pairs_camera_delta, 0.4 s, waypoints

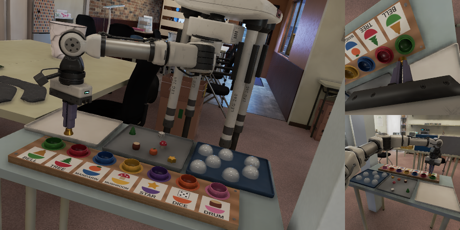R -293 23 801, -17 93 33, -88 -29 38, 5. Base. Camera 411, 17 -93 -32

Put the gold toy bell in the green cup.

position x=-32 y=+12 z=-21 rotation rx=-0.5 ry=-0.1 rz=+0.1 grip=+1 | base forward=+0 left=+0 turn_left=+0.0
